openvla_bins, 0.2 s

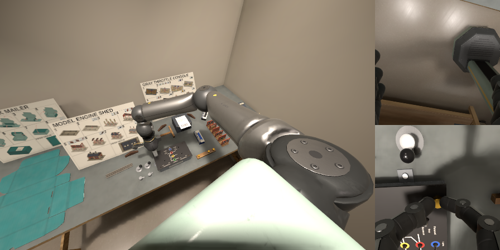R -197 165 760, 0 65 76, -45 -68 58, 4, tips 0 -12 143, 23 89 139, 0 10 145, -23 89 140. L -547 336 180, 0 66 75, 82 -43 37, 126, tips 0 76 145, 23 -74 147, 0 -74 147, -23 -74 147. Base. Head -34 49. Camera 741, 0 -66 -75

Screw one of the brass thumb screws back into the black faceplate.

128 128 128 126 76 66 13 128 127 128 128 128 128 128 128 128 128 128 128 128 128 128 128 128 128 255 128 128 128 128 128 128 128 128 128 128 128 128 128 128 128 128 128
